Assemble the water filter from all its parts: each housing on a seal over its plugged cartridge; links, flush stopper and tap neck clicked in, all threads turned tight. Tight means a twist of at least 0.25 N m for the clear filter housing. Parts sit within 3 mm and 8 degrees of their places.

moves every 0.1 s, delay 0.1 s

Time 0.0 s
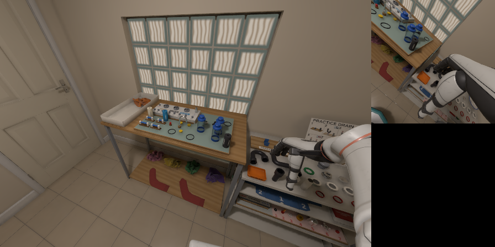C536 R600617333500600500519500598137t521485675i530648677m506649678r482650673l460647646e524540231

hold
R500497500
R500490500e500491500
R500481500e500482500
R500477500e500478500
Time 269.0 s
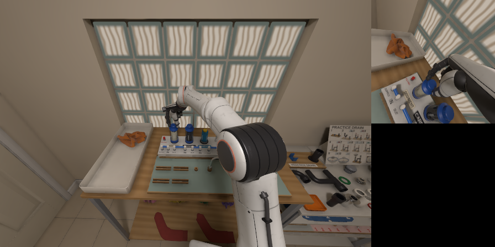C536 R480625419499600502452498588003t500550677i541585678m509563598r486559588l469557580e530550293

Rt510504499i494497498
Rt512503499i493497498
Rt513503499i491497498
Rt514504498i491496498
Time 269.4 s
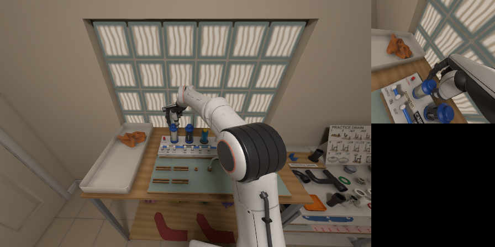C536 R480625419499600502452498588008t504547677i537589678m509563598r486559588l469557580e531550293

Rt514506498i490495498
Rt513507498i492493498
Rt511509498i494492498
Rt505500499i496501499
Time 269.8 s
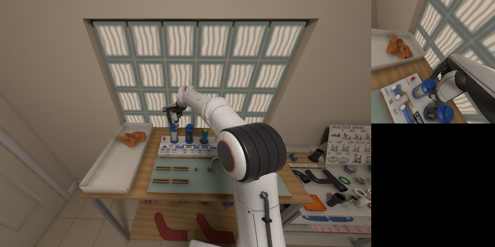C536 R480625419499600502452498588017t516541677i525595678m509563598r486559588l469557580e531550293

R501498498500501500500t503497499i499504499
Rt501496500i500504500
Rt495498500i506502500
Rt485502500i513498500
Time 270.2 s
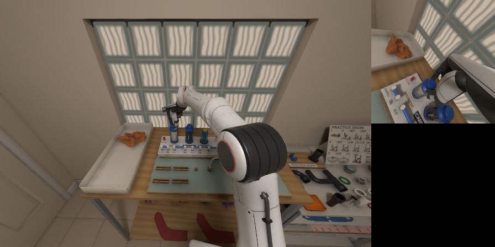C536 R480625419499600502453498588021t521538676i522598678m509563598r486559588l469557580e531549293

Rt479508500i519492500
Rt482511500i517490500
Rt492511500i509490500
Rt502511499i500491499
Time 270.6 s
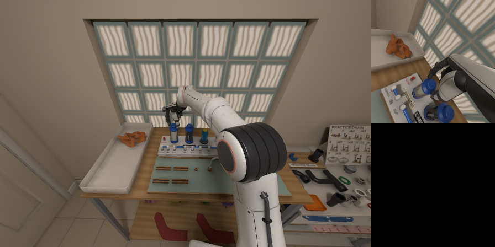C536 R480625419499600502453498588016t503541677i538594678m509563598r486559588l469557580e530550293

Rt507510499i494490498
Rt508506500
Rt507503500i495495499
R501499499t509503500i495496499
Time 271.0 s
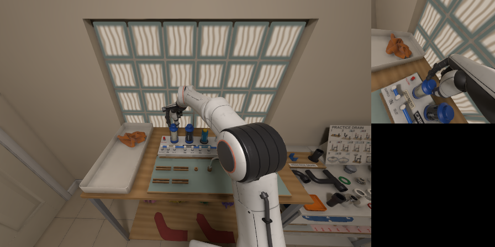C536 R480625419499600502453498588002t500552676i541585678m509563598r486559588l469557580e531550293

Rt510502499i493497498
Rt512502499i492497498
Rt514503498i491497497
Rt515505498i491496498
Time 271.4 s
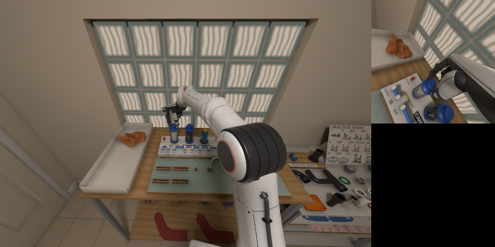C536 R480625419499600502453498588010t505546676i535590678m509563598r486559588l469557580e530550293

Rt514506498i491494498
Rt512508498i492493498
Rt507500500i495501500
Rt504498500i498503500
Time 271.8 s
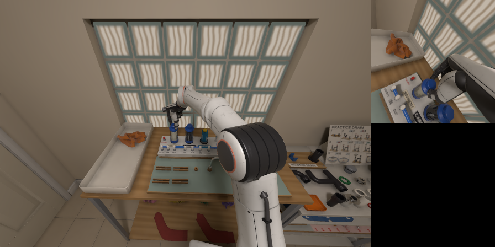C536 R480625419499600502453498588016t516542677i525595678m509563598r486559588l469557580e530550293

Rt502496500i499504500
Rt498497500i503503500
Rt489500500i511500500
Rt481506500i518494500
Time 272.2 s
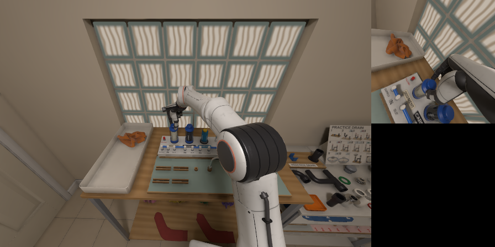C536 R480625419499600502453498588021t521538677i521598678m509563598r486559588l469557580e530550293

Rt480510500i519490500
Rt487511499i511490499
Rt497510499i502491499
Rt505510499i496491498
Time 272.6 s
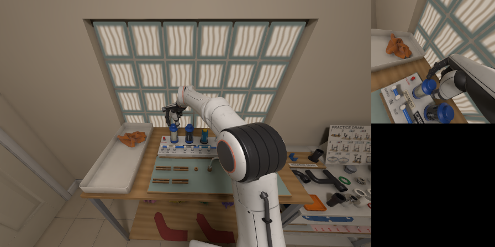C536 R480625419499600502453498588010t498546677i543590678m509563598r486559588l469557580e530550293

Rt508509499i495491498
Rt509505500i496494499
Rt509504500i495495499
Rt510503500i493496499
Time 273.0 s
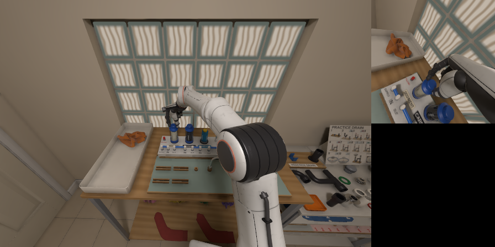C536 R480625419499600502453498588003t500551676i541586678m509563598r486559588l469557580e530550293

Rt512503499i492497498
Rt514503499i491497498
Rt515504498i490496497
R501499498t515506498i490495498
